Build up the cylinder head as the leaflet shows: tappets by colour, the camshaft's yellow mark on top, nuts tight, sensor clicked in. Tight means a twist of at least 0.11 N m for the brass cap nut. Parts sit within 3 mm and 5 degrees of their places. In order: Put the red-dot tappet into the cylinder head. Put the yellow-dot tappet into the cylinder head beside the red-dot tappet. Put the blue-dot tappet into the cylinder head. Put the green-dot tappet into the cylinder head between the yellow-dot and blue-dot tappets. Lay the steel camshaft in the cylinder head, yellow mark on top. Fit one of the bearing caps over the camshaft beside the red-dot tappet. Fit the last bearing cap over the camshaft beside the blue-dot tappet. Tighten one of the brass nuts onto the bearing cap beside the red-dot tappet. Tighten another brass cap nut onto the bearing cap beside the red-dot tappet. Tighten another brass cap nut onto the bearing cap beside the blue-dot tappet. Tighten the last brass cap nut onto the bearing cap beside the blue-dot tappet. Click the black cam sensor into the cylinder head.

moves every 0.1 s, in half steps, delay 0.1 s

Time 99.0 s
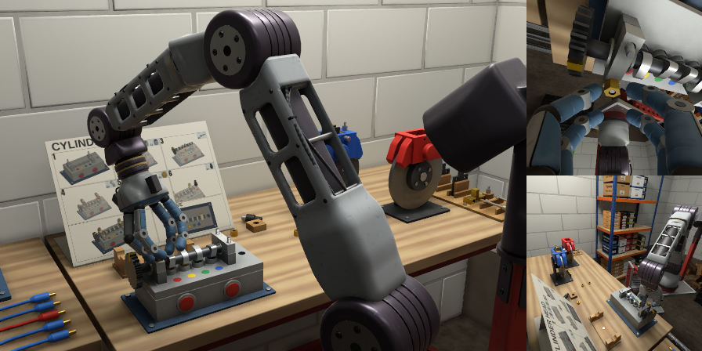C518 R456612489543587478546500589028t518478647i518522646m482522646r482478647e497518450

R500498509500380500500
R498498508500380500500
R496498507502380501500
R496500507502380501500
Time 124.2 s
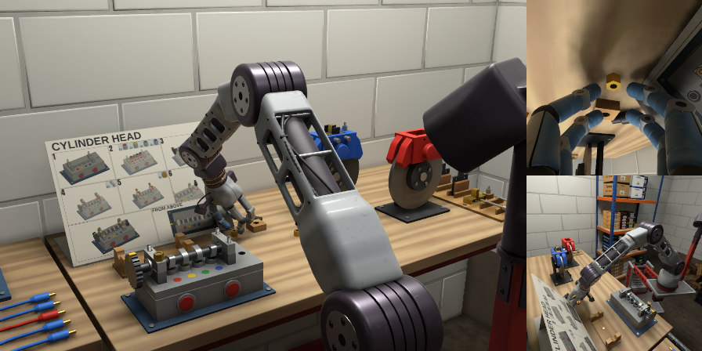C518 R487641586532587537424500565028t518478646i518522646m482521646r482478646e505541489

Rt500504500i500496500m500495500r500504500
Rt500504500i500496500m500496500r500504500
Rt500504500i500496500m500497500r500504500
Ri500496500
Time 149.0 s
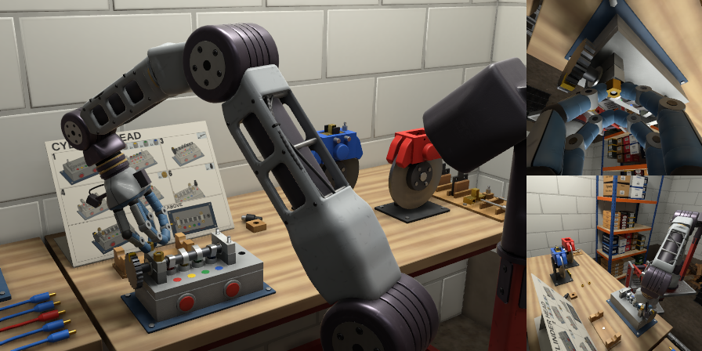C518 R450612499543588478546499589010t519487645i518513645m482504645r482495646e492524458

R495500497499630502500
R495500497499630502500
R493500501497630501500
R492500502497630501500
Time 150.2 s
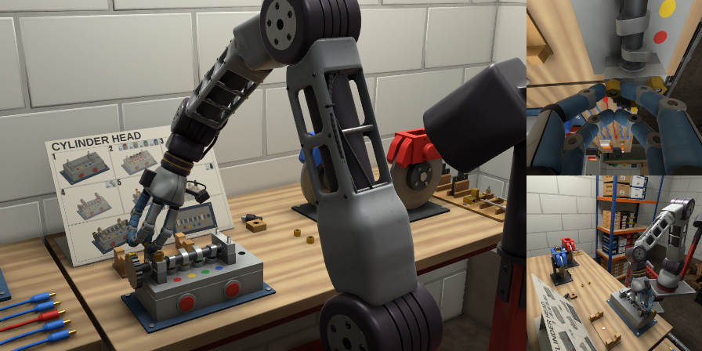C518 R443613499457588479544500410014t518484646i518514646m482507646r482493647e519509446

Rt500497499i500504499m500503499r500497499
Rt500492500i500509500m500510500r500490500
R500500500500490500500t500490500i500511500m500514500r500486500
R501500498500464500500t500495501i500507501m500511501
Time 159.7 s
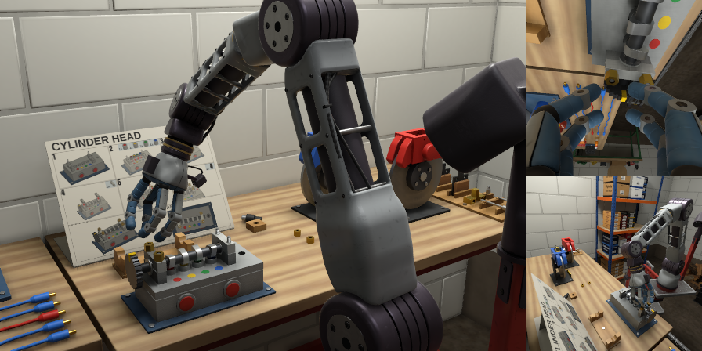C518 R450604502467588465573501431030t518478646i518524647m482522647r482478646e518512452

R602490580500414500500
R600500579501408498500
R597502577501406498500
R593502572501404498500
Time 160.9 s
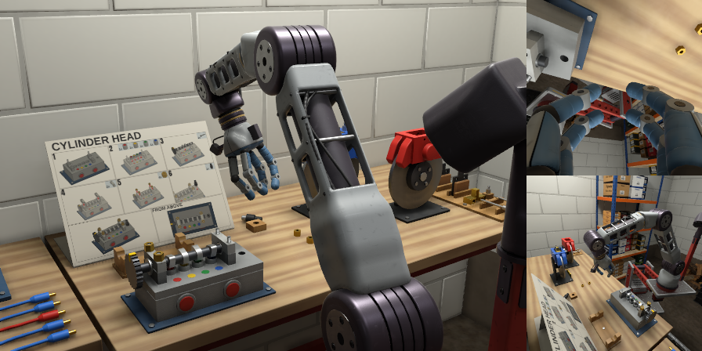C518 R507601546544588480541501591028t518478646i518522647m482522647r482478646e516524474

R580500574503404499500
R582502575503402499500
R584510576503402499500
R575540571503404499500
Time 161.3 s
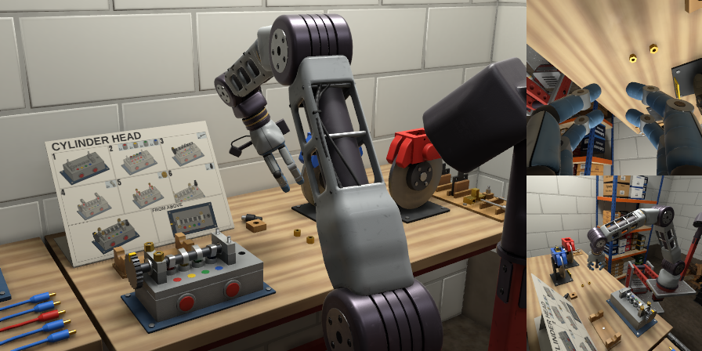C518 R523601562547588511477501597028t518478646i518522647m482522647r482478646e524518469

R562574562503408499500
R536606538502416501500
R512620516502428501500
R499606502502452501500
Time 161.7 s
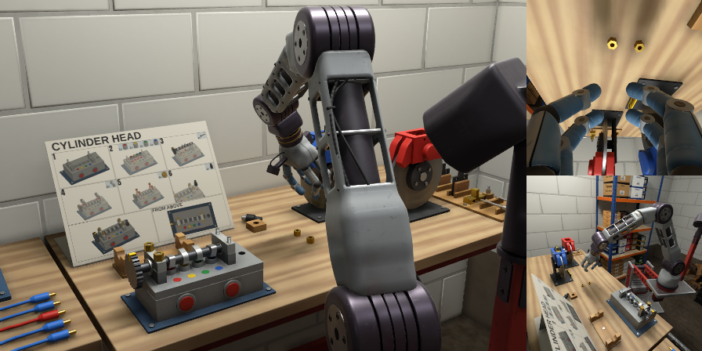C518 R534617574533588535426501567028t518478646i518522647m482522647r482478646e531518470

R497578498502478501500
R498540499502494501500
hold
hold
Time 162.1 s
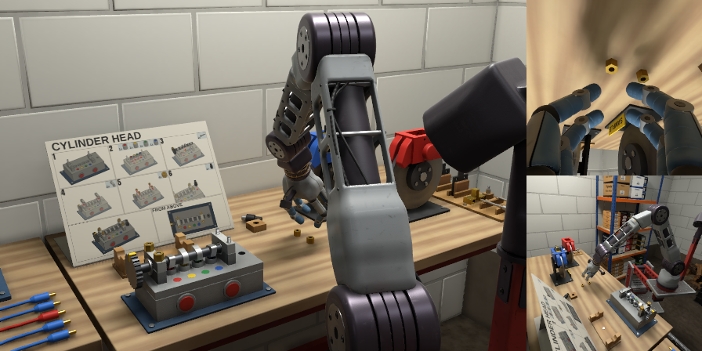C518 R533631574527587541416500555028t518478646i518522647m482522647r482478646e531520473

R503520502
R507542504
R507556504
R503550502t500501500i500498500m500497500r500501500
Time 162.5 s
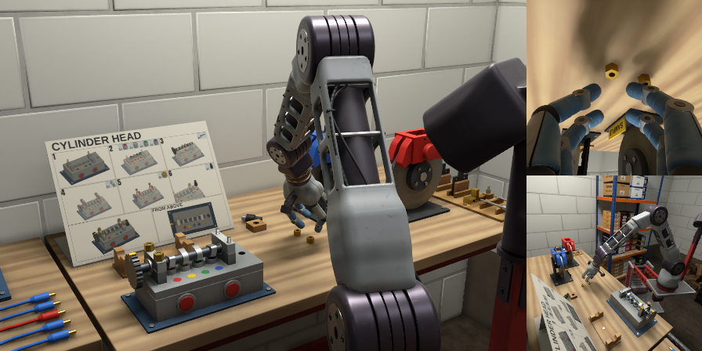C518 R534636575527587541416500555028t518478646i518522647m482522647r482478646e531523477

R500532500t500504500i500495500m500494500r500505500
Rt500504500i500495500
Rt500504500i500495500m500495499r500505500
Rt500504500i500495500m500497500r500504500
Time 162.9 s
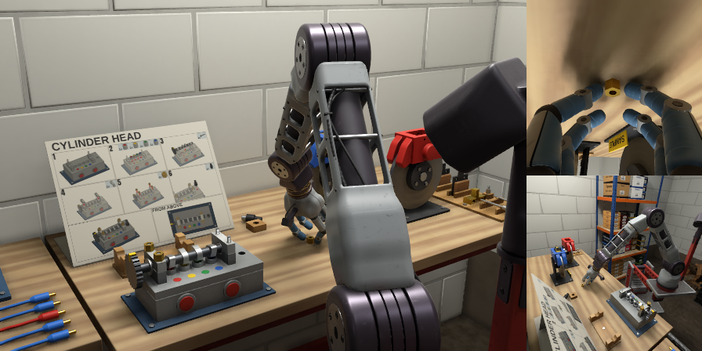C518 R534641575527587541416500555022t518481646i518519647m482517647r482482646e530524479

Rt501500500i500498500m500498500r500501500
Rt500508497i500487495m500486495r500513495
Rt500518492i500473487m500473486r500526487
Rt500520490i500471484m500472484r500528485
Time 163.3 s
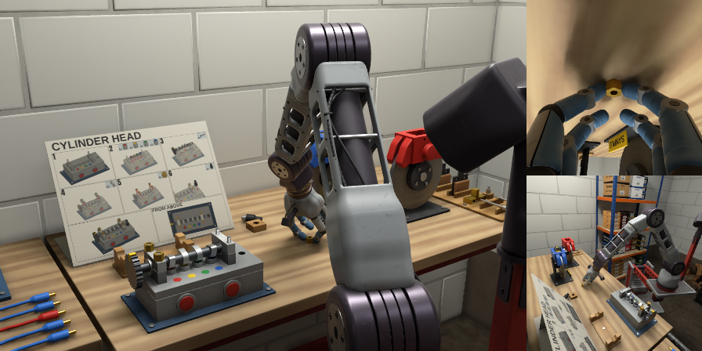C518 R534641575527587541416500555013t518485646i518514646m482507644r482491644e530524479

Rt500514495i500481492m500487494r500512495
R500496500t500508497i500489496m500495498r500505498
R500474500t500507498m500496499r500504499
R501446503500498500500i500490497m500496499r500503499
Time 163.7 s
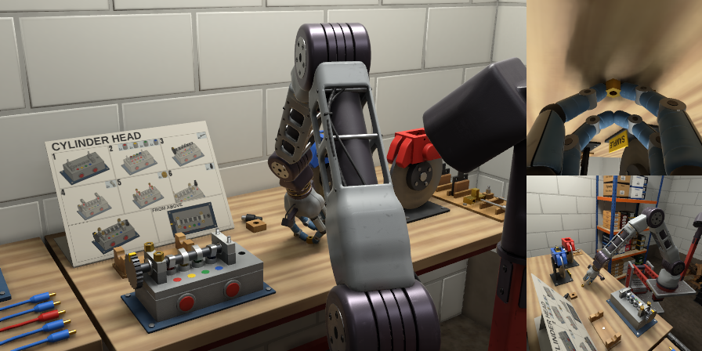C518 R534640575527587541417500555012t518485646i518513646m482505643r482493643e530524478

R499410502500484500500t500506498i500491497m500497499r500502499
R499386502500468500500t500505498i500493497m500498499r500501499
R497370498502454501500i500494498m500499500r500501500
R489374491500444500500t500504498r500501500
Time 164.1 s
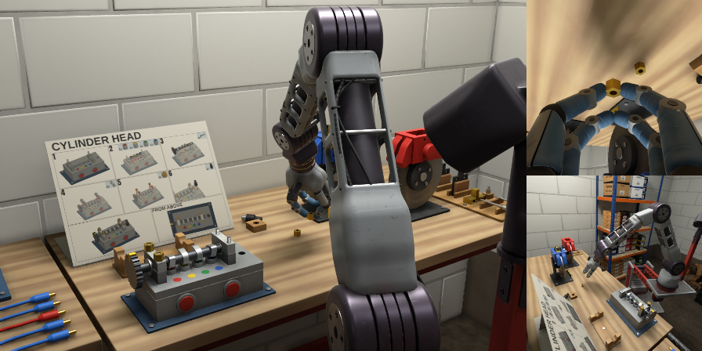C518 R534619575518587545408500538013t518485646i518514646m482506644r482492644e534515466

R469394465501436498500t500503499i500495498m500501500r500499500
R448422437501432498500
R431456414501430498500
R424484405501428498500t500505498i500493497m500498499r500502499
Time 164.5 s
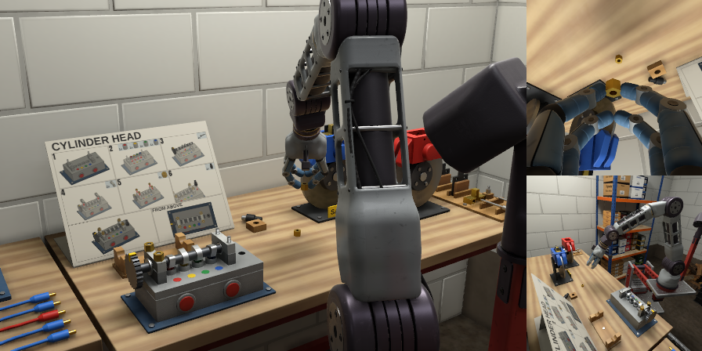C518 R524602564497587549400500493014t518485646i518514646m482507644r482491644e537507448

R421500399500426500500t500507497i500491496m500495498r500505498
R422502397498426499500t500509496i500488495m500493497r500507497
R419502398498428499500t500511496i500486494m500491496r500509496
R419504398498430499500t500512495i500483493m500489495r500511495
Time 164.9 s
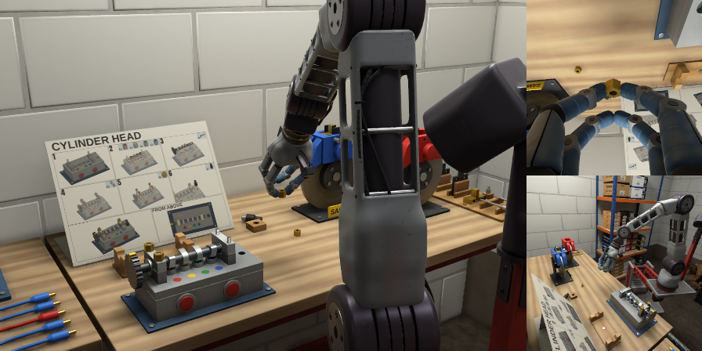C518 R507601543474587541416501446012t518485646i518514646m482505643r482493643e538504434

R420504396498434499500t500513494i500482492m500488494r500512494
R422504397498438499500t500513495i500481492r500512495
R422504397498444499500t500512495i500482493m500489495
R426508402497454501500r500511495
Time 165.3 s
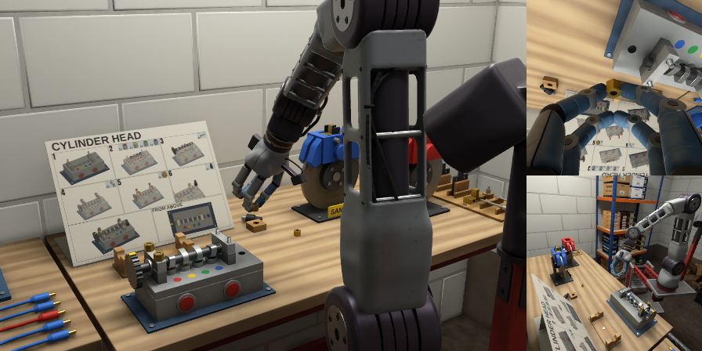C518 R491602522460587527446501416012t518486646i518513646m482505643r482493643e538502424

R444516423497468501500t500511496i500484494m500491496r500510496
R465524451497482501500t500510496i499485494m500492496r500508496
R485520478500492500500t500509497i499487495m500493497r500506498
Rt500505499i499493498m500499500r500501500
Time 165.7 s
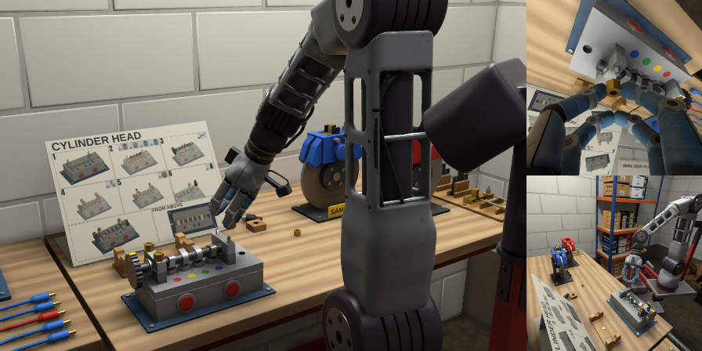C518 R482605511456587520459500409012t518486646i518514646m482505644r482493644e539502421

R500502500500498500500t500502499i499497499m500503501r500497501
Ri499497499
Ri499496499
R497506501i499496499
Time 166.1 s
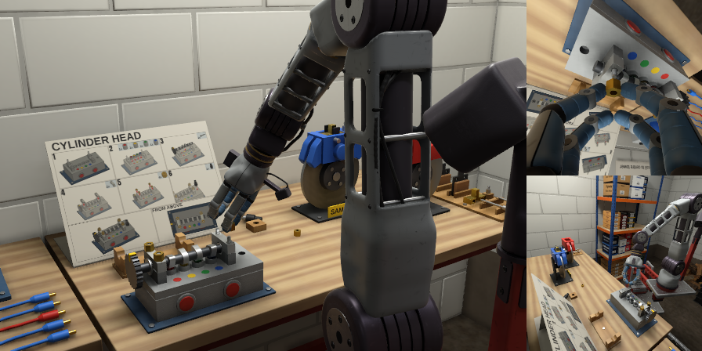C518 R482605511456587520460500408014t518485646i518515647m482508645r482491645e539502422

R496516500
R494524499t500504499i499494498m500499500r500501500
R497522498i499493498m500498500r500502500
R500518500t500508497i499488495m500493497r500507497
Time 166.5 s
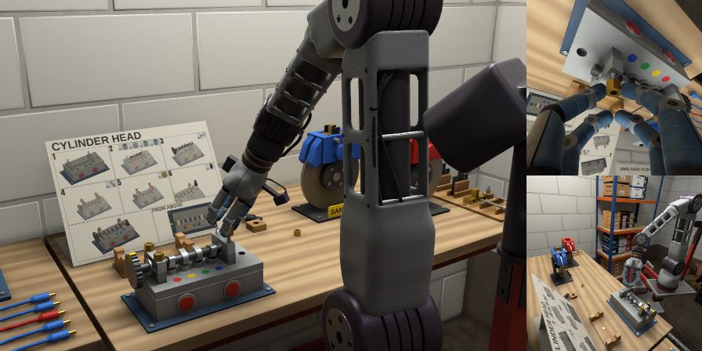C518 R481609511456587520460500408014t518485646i518514647m482507645r482491645e538502424

R500516500t500514494i499480491m500486493r500514493
R500514500t500516493i499478489m500484491r500517491
Rt500516493i499477489m500484491
Rt500517493i499478490m500484492
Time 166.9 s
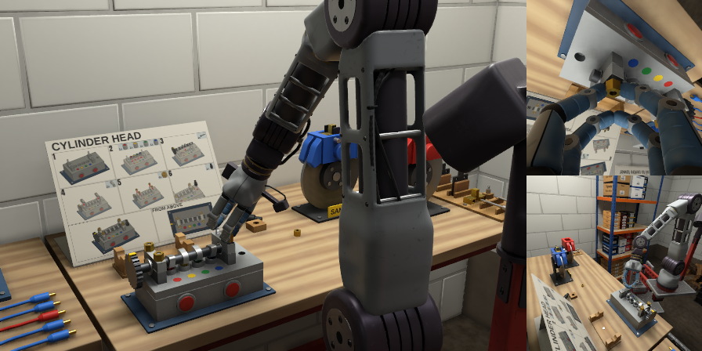C518 R481612511455587520460500408011t518486646i518513646m482504643r482494643e537502426

Rt500520491i499474487m500480489r500520489
Rt500523488i499469483m500476485r500524486
R500500500500506500500t500528484i499463477m500470479r500530480
R502500501500528500500t500531482i499460473m500467475r500533476
R502500501500550500500t500533479i499456468m500464471r500536472
R502500501500556500500t500530482i499460473m500467476r500533476
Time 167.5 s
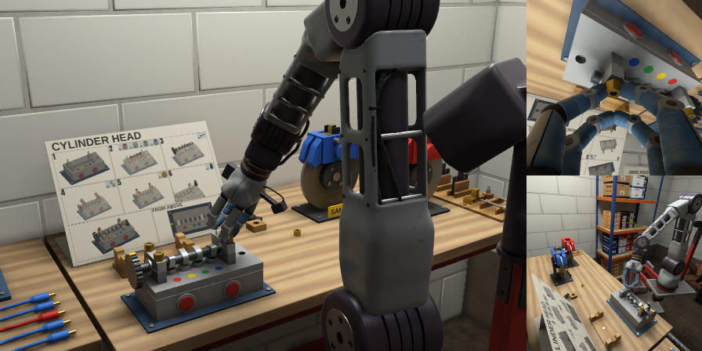C518 R482612511460587527445500416010t518487646i518513646m482504643r482494643e538502423

R503500502499552502500t500533479i499457468m500464471r500536472
R503500502499548502500
R502500501499546502500i499456469m500464472
R502500501500544500500t501532480i499456469
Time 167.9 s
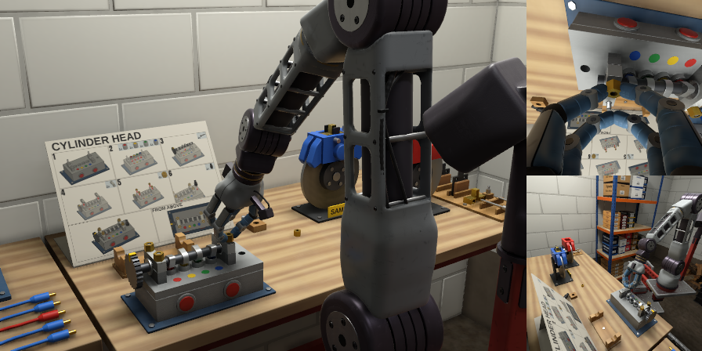C518 R483612512471587539420500440010t518487646i518513646m482504643r482494643e538502420

R502500501500544500500
R502500501499546502500
R502500501497546501500
R503500499498548499500
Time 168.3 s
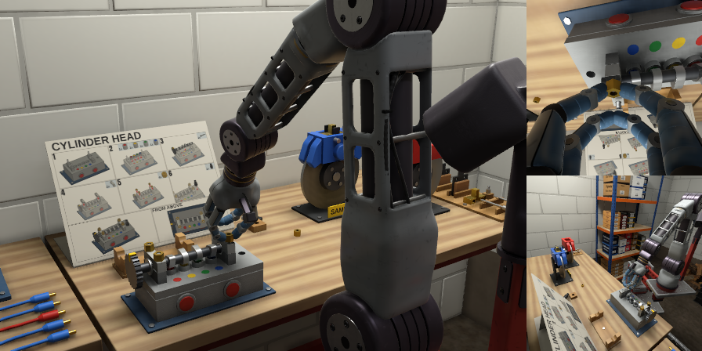C518 R484612513484588546405500468010t519487646i518513646m482504643r482494643e537502420

R503500499500548500500
R503500499500550500500
R504502500498564499500
R504502500498584499500
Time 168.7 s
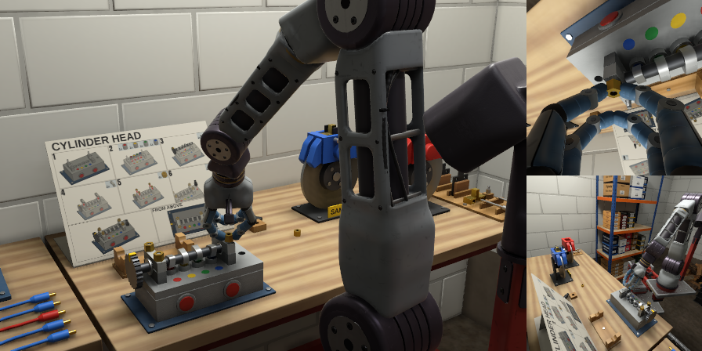C518 R485612514502587549400500504010t519487645i518513646m482504643r482494643e534502423

R505502498498600499500
R506502497500612500500
R507502495500622500500
R506502494498628499500
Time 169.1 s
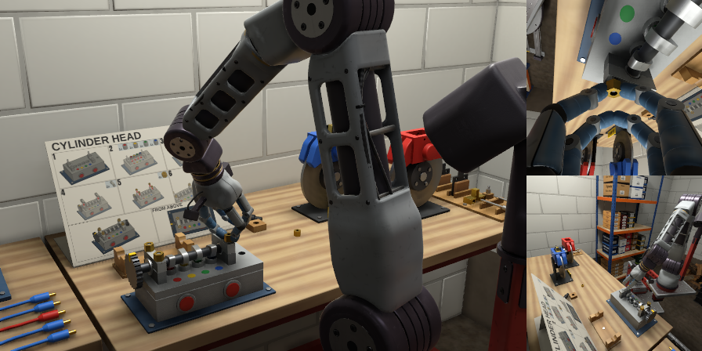C518 R487612513534587535430499571010t519487645i518513646m482504643r482494643e522505434

R506502494498628499500
R505502491498628499500
R503502490500628500500
R500502491498628499500
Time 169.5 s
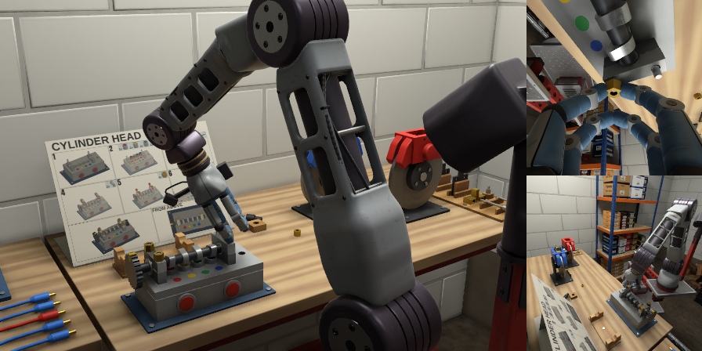C518 R489612510548588496510499599010t519487645i518513646m482504643r482494643e513512449

R499502490498628499500
R498502492497628501500
R497502494499628502500
R496502495497628501500
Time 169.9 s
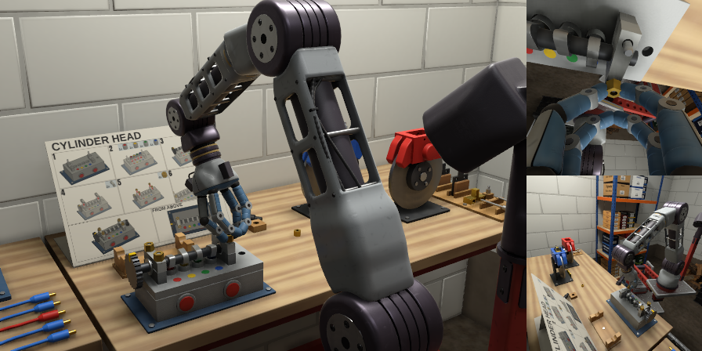C518 R487612507527588461583500556010t519487645i518513646m482504643r482494643e515515459

R494502494498628499500
R493502496498628499500
R494500499497628501500
R495500502499628502500
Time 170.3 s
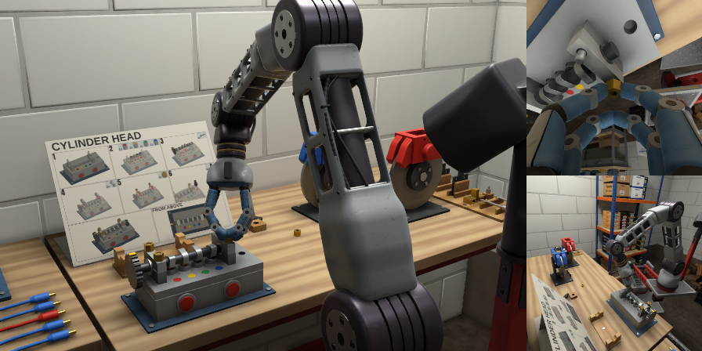C518 R484612506487588454596500472010t519487645i518513646m482504643r482494643e524512457

R494500503499628502500
R495500504500628500500
R497500505497622501500t500521489i499471484m500476485r500524485
R500500504499604502500t500504498i500494498m500495498r500505498
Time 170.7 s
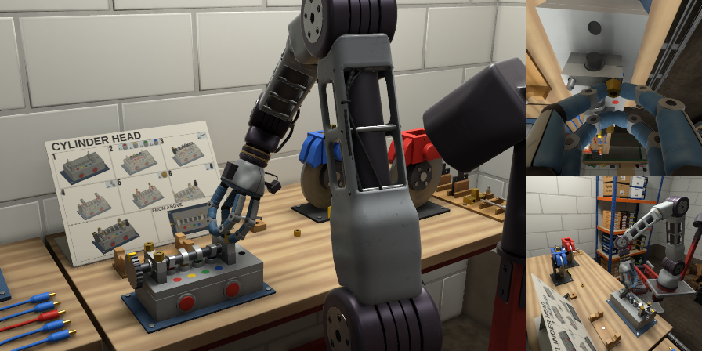C518 R482612508456588480541500409010t519486646i518513646m482504643r482494643e533506443

R501500503499576502500t500499500i500500501m500500501r500500501
R501500503500540500500i500501500m500500499r500500499
Rt500501499m500500499r500500499
R500500500t500501499i500501499m500500499r500500499
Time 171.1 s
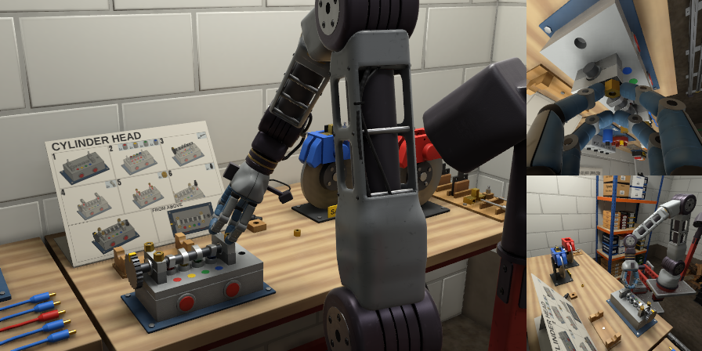C518 R482612509452587496508500400015t519484646i518515646m482506644r482492644e535504436

Rt500497500i500503500m500503500r500497500
Rt500493500i500507500m500511501r500490501
R500500500500490500500t500492500m500513502r500489502
R499500497500464500500t500496500m500511502r500491502
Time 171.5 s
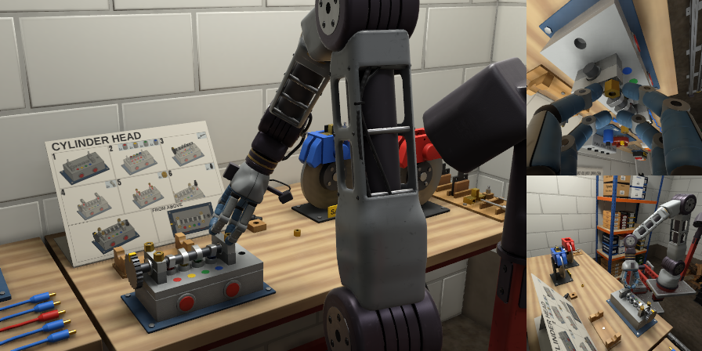C518 R482612509452587495510500401027t519477646i518520646m482515645r482484645e535504436

R500500496500432500500t500501501m500507502r500494502
R504500493500402500500
R506502494500384500500
R506502494500376500500
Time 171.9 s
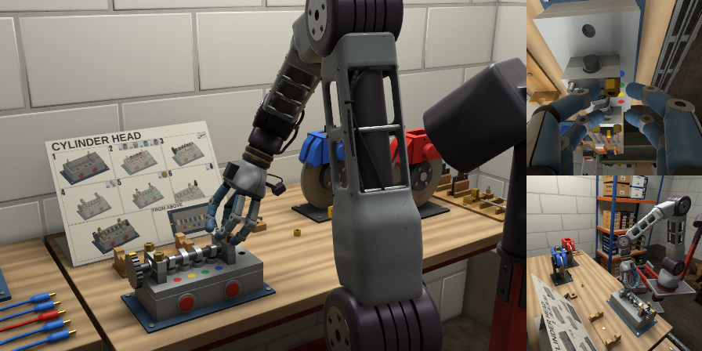C518 R483612507463588469566500424028t519478647i518522646m482521647r482479646e531508449

R507502495500374500500
R508500498500374500500
R509500500500376500500
R509500500501376498500
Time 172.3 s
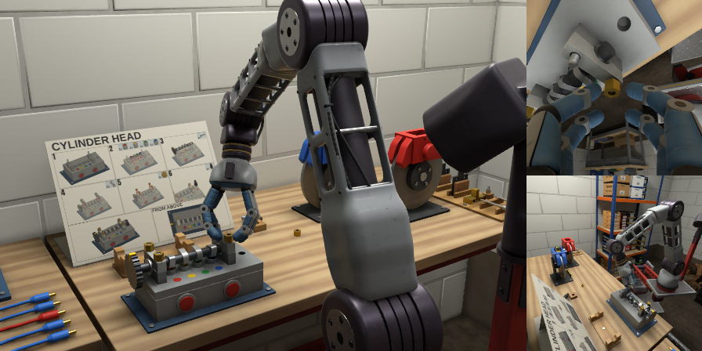C518 R486612506501588452600500502028t519478647i518522646m482521647r482479647e521514459

R508500502501376498500
R507500504500376500500
R506500506500376500500
R505500507500374500500
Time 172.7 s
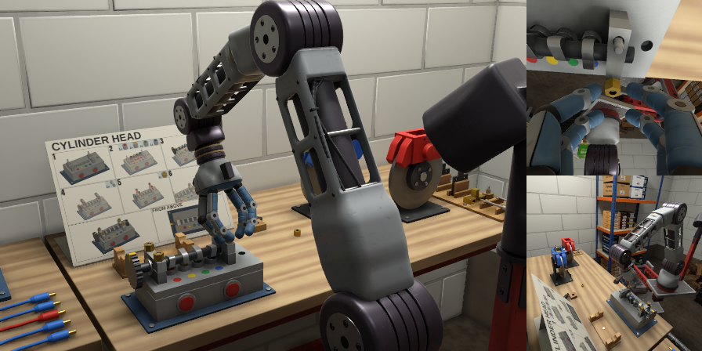C518 R488612507537588469564500577028t519478647i518522646m482521647r482479647e513515456

R501500510500374500500
R501500510500376500500
R500498509502376501500
R498498508502376501500
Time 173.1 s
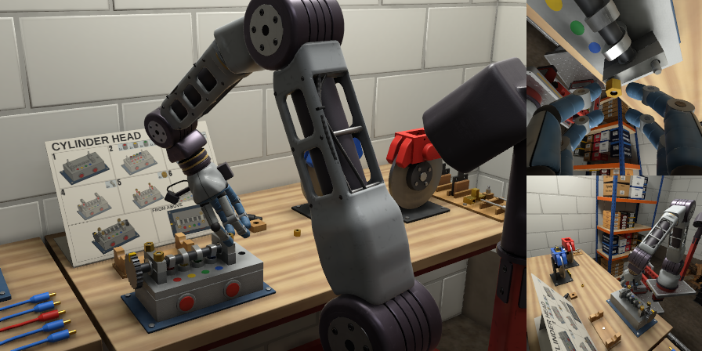C518 R489612511548587509482500598028t519478647i518522646m482521647r482479647e515510444

R494500506502376501500
R493500505502376501500
R491498504502378501500
R492498502500386500500
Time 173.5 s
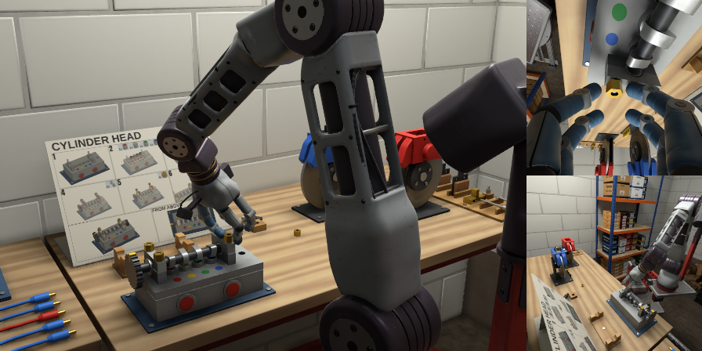C518 R487612513524587542413500550028t519478647i518522646m482521647r482479647e527504430

R492500502500396500500
R495500502502416501500
R496500500502436501500
R497500498502448501500
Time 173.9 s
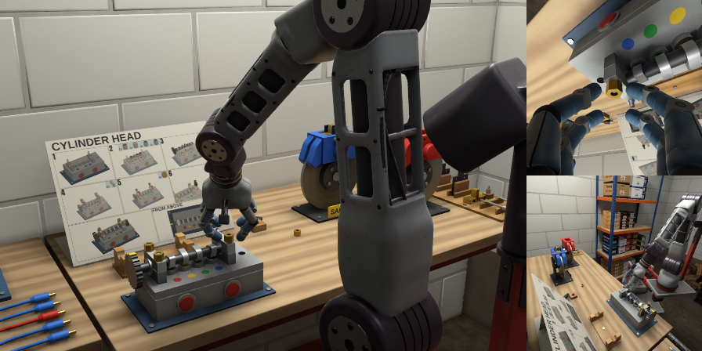C518 R485612513496587548400500491028t519478647i518522646m482521647r482479647e535502422

R497500498500450500500
R497498501500450500500
R497500501501452498500
R498500499503454499500
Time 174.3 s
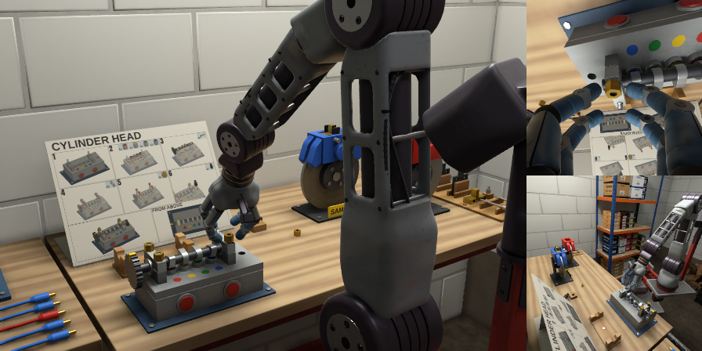C518 R484612513480588544409500458028t519478647i518522646m482521647r482479647e538502420

R497500498501456498500
R497498498501466498500
R498500499500482500500
hold
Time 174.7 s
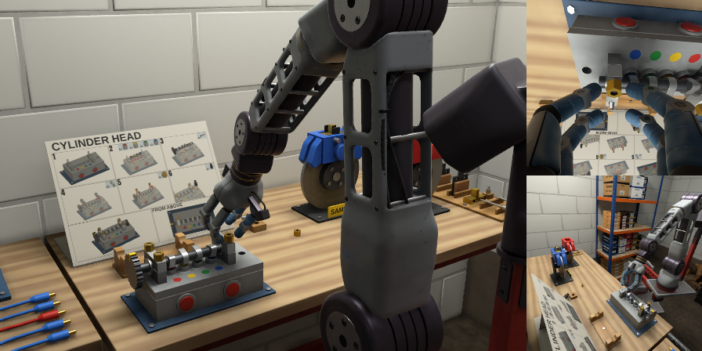C518 R483612512470587538421500438028t519478647i518522646m482521647r482479647e538502420

R500500500
hold
Rt500503500i500499501m500498500r500502500
R499500502t500506500i500496501m500495500r500505500
R496500503m500495500
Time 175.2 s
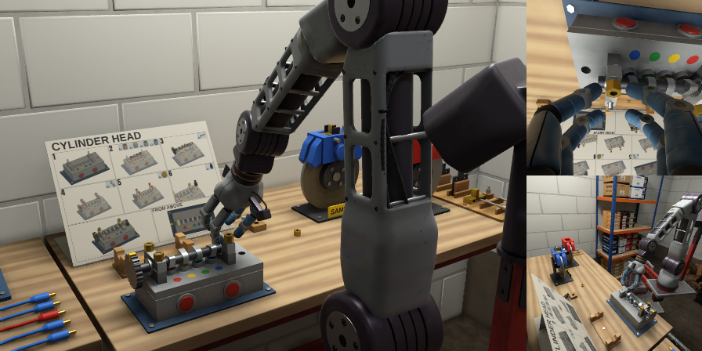C518 R482612512470587538422500438024t519481647i518521647m482520647r482480647e538502420

Rt500506500i500494500m500495500r500505500
Rt500506500i500494500m500495500r500505500
Rt500501500i500494500m500495500r500505500
Ri500494499m500495500r500505500
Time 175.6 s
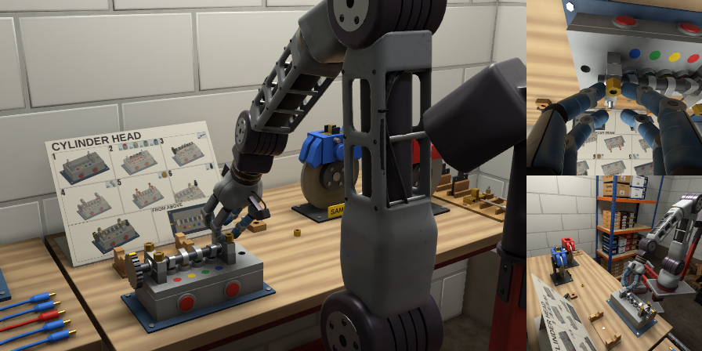C518 R482612513470588538422500438014t519485648i518515648m482514647r482486647e538502421

R500502500i500499499m500495500r500505500
Rm500495500r500505500
Rm500495500r500505500
R500500500m500495500r500505500
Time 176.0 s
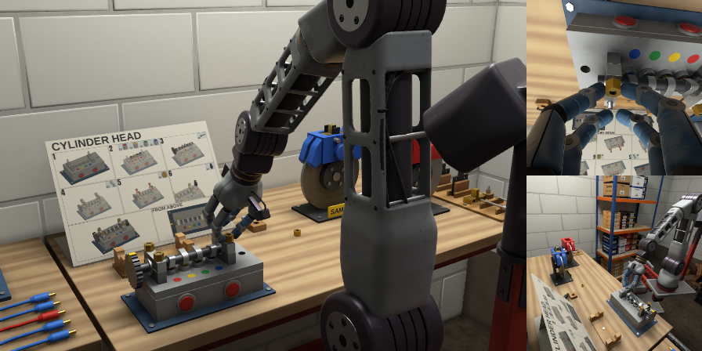C518 R482612513470588538422500438015t519484647i518515647m482508647r482492647e538502421

Rt500516493i500479491m500481490r500518490
R500500500500504500500t500528485i500463478m500466476r500534476
R502500501500520500500t499535478i500454466m500458464r500542464
R502500501500536500500r500541466
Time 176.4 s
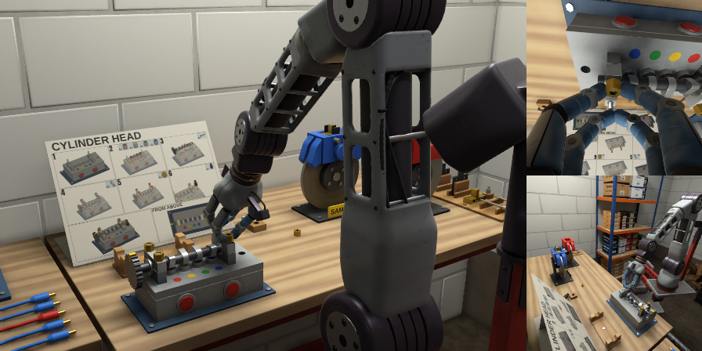C518 R482612513472588539418500442010t519487646i518513646m482504645r482495645e538502421

R502500501500542500500
R502498501499546502500
R502498501499548502500t501534479
R502500501500550500500
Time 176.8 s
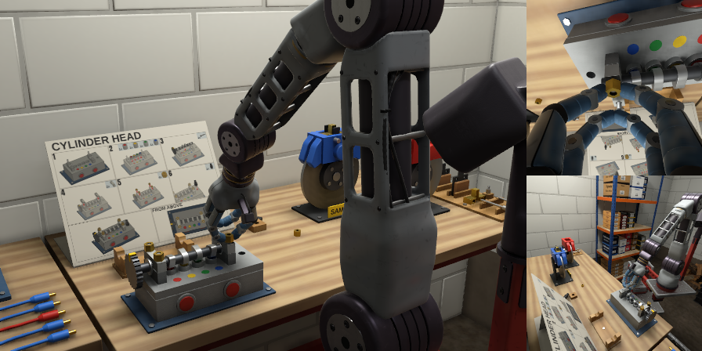C518 R484612514486587546404500471010t518487646i518512646m482504645r482495645e537502421

R502498501500550500500
R503498499498552499500
R504500500497568501500
R505500498497588501500
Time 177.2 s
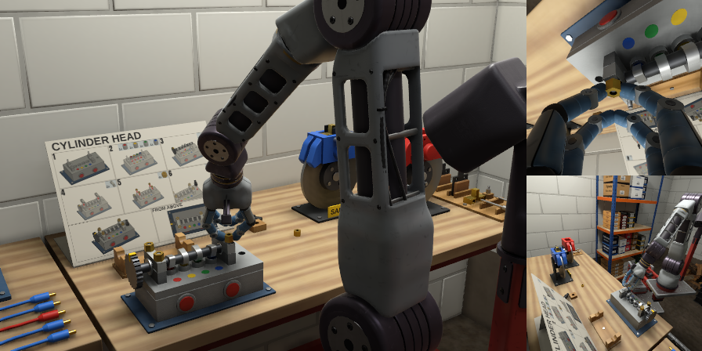C518 R485612514504587548400500509010t519487646i518513646m482504645r482495645e533503425

R505500498498604499500
R505500496498616499500
R506500494500624500500
R504500493500626500500
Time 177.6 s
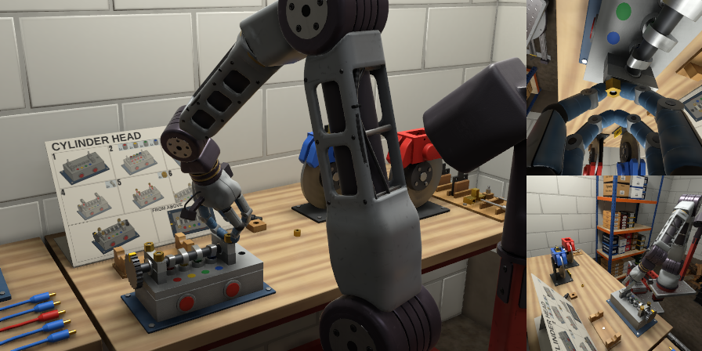C518 R488612513537587532435500576010t519487646i518512646m482504645r482495645e521506436

R502500492500626500500
R500502491499626502500
R499502490499628502500
R496500491497628501500
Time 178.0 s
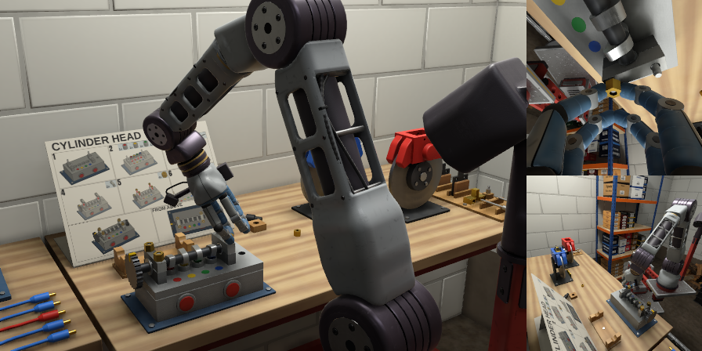C518 R489612510548587493516499599010t518487646i518512646m482504645r482495645e512512450

R493500492497628501500
R492502493499626502500
R491500495499626502500
R490500497499626502500
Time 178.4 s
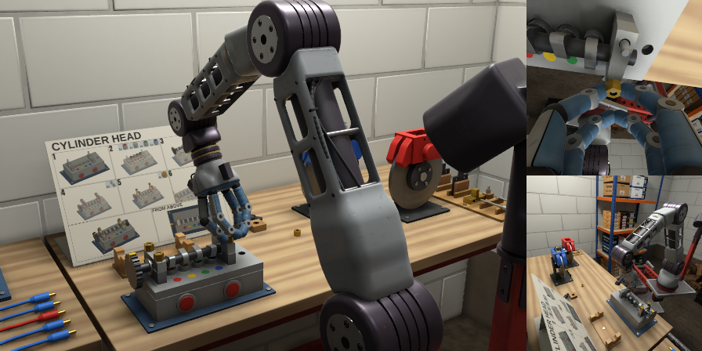C518 R487612507526588459585499552010t518487646i518513646m482504645r482495645e515515459

R489500499499628502500
R490500501499628502500
R489500503499628502500
R491500504501626503500
